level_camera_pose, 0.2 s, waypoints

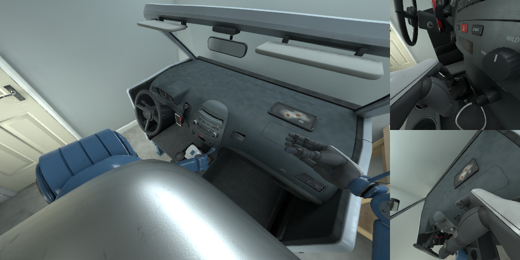R 383 415 314, -78 11 62, 61 39 69, 136, tips 21 -15 175, 30 148 177, 6 149 178, -18 150 173, -40 147 146. L 20 929 594, 22 90 37, 72 11 -69, 37, tips 20 -31 176, 21 -115 178, 9 -64 89, -15 -61 79, -31 -59 72. Camera 1635, 0 73 68, 100 0 0
R596604328422511562561539569136t500500500i500500500m500500500r500500500l500500500 L505732399522590537572511431037t500500500i500500500m500500500r500500500l500500500

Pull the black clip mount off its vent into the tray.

L505732398522590537572511431036t501500500i500502500l501500501
